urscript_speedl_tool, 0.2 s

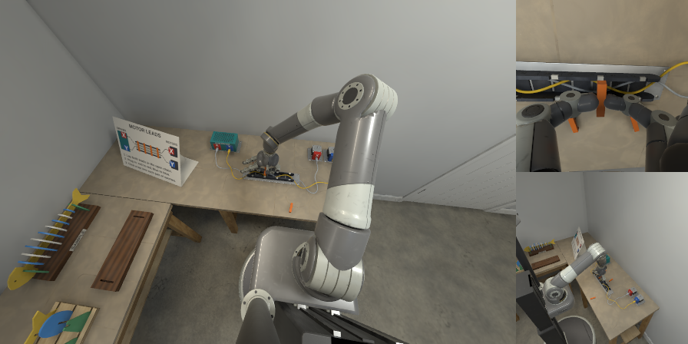R 41 836 522, -8 100 1, -99 -8 12, 5, tips 0 -17 156, 30 125 156, 0 12 159, -30 124 157. Base. Camera 1692, 0 85 53, 100 0 0

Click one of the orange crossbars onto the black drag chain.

speedl(in_tool([-0.004, -0.001, 0.086, 0.00, 0.00, 0.00]), a=5)
rq_move(255)
set_thumb([0.000, 0.000, 0.000])
set_index([0.000, 0.000, 0.000])
set_middle([0.000, 0.000, 0.000])
set_ring([0.000, 0.000, 0.000])
set_base([0.000, 0.000, 0.00])
